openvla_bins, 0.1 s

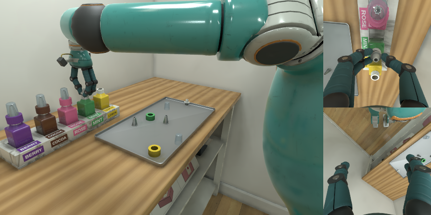R 414 -253 656, -3 92 39, -95 9 -30, 126, tips 0 -75 146, 12 74 147, -12 74 147. L -282 -59 729, -4 92 39, -87 -23 45, 18, tips 0 17 146, 12 -17 146, -12 -18 146. Base. Camera 1170, 3 -92 -39

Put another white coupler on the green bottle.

128 128 128 128 128 128 255 128 128 128 128 128 128 128 128 128 128 130 129 128 128 128 5 128 128 128 128 128 128 128 128 128 128 128 128
